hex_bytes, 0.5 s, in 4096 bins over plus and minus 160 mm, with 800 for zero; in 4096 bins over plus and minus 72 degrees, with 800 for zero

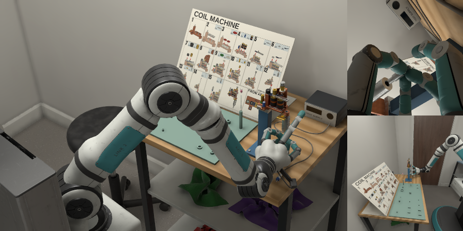R 267 1084 1333, 49 9 87, -87 -9 49, 4, tips 0 -9 131, 28 -9 147, 5 7 131, -7 10 132, -112 -36 130. Base. Camera 1162, -4 59 81, 100 6 0

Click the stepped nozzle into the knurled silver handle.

7D98028098027FD7ACFFF80080080080080080080F81D8277F481080E800800800800800800
